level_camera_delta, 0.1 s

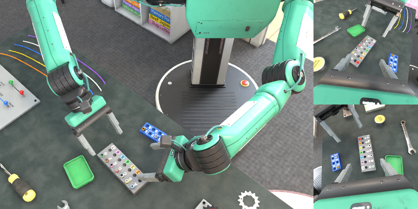R -165 778 462, 42 81 -41, -72 2 -70, 89. L -37 784 398, -72 64 25, 34 1 94, 89. Camera 861, -2 80 60, 100 2 0

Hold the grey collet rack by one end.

R500500500 L500499500500500500500
